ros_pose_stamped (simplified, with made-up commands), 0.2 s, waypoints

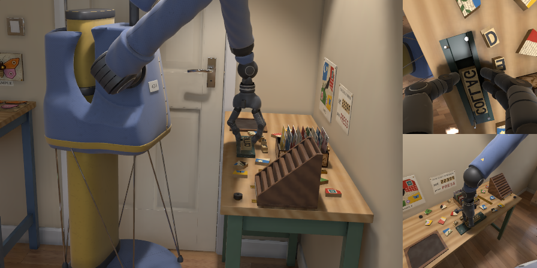R 522 3 859, 4 2 -100, 99 -14 3, 44, tips 0 -32 177, 15 30 178, -15 38 178. Base. Camera 824 -1874 1414, -24 93 -28, 97 26 3
pose: {position: {x: 0.5216, y: 0.0033, z: 0.8594}, orientation: {x: 0.753, y: 0.657, z: 0.019, w: 0.006}}
gripper: {position: 0.0440}
thumb: {thumb_x: 0.0000, thumb_y: -0.0323, thumb_z: 0.1766}
index: {index_x: 0.0152, index_y: 0.0303, index_z: 0.1785}
middle: {middle_x: -0.0152, middle_y: 0.0381, middle_z: 0.1782}
base: {forward: 0.0000, left: 0.0000, turn_left: 0.000}

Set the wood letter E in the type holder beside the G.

pose: {position: {x: 0.5226, y: 0.0039, z: 0.8711}, orientation: {x: 0.756, y: 0.654, z: 0.019, w: 0.005}}
gripper: {position: 0.0406}
thumb: {thumb_x: 0.0000, thumb_y: -0.0303, thumb_z: 0.1766}
index: {index_x: 0.0152, index_y: 0.0283, index_z: 0.1785}
middle: {middle_x: -0.0152, middle_y: 0.0331, middle_z: 0.1782}
